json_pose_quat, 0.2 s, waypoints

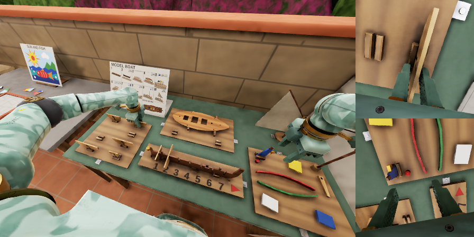R 453 -295 169, 0 0 -100, -100 -2 0, 55. L 511 376 27, 0 0 -100, 100 1 0, 16. Base. Head 17 47. Camera 138 23 572, 65 20 -73, 29 -96 0
{"right": {"position": [0.453, -0.295, 0.169], "rotation": [0.001, -0.714, 0.701, -0.001], "gripper": 0.055}, "left": {"position": [0.511, 0.376, 0.027], "rotation": [0.001, 0.703, 0.711, 0.000], "gripper": 0.016}, "base": [0.000, 0.000, 0.000], "head": [0.299, 0.824]}

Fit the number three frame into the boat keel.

{"left": {"position": [0.511, 0.376, 0.026], "gripper": 0.000}}
